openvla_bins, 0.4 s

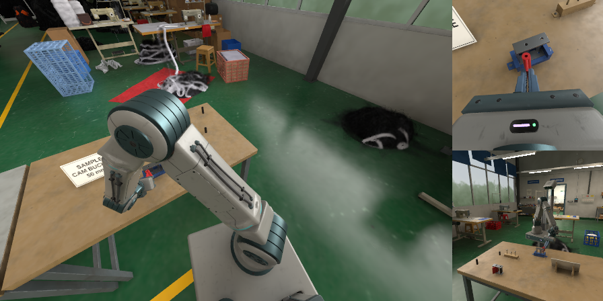R -357 131 685, -15 -8 99, 97 -21 13, 3. Base. Camera 665, 0 -66 -75

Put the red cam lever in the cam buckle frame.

128 130 132 128 128 128 0 128 128 128
